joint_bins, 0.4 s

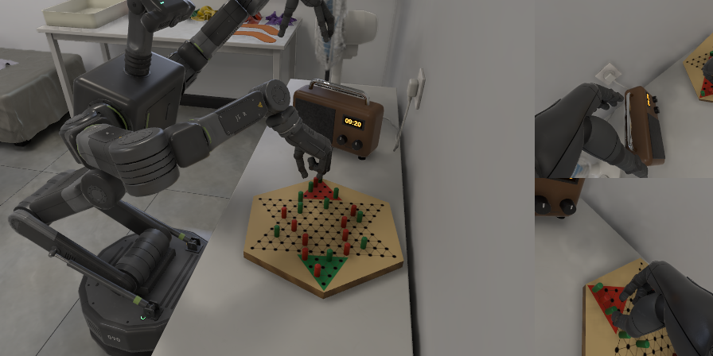R joints 127 35 -95 102 75 -71 60, 597 -86 71, 0 0 -100, 98 21 0, 9, tips 15 30 124, 15 64 125, 7 43 74, -10 40 65, -22 40 58. L joints 154 33 -85 87 98 -100 55, 512 138 330, 0 0 -100, -100 0 0, 96, tips 15 12 123, 21 -106 124, 4 -106 125, -13 -107 122, -28 -104 102. Torso joints 104. Base. Camera 734 -895 625, -24 78 -57, 96 29 0

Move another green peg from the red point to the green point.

127 129 128 129 127 128 128 23 128 128 128 128 128 128 128 128 128 128 128 128 128 127 129 128 128 128 128 128 128 128 255 128 128 128 128 128 128 128 128 128 128 128 128 128 128 128 128 128 128 128
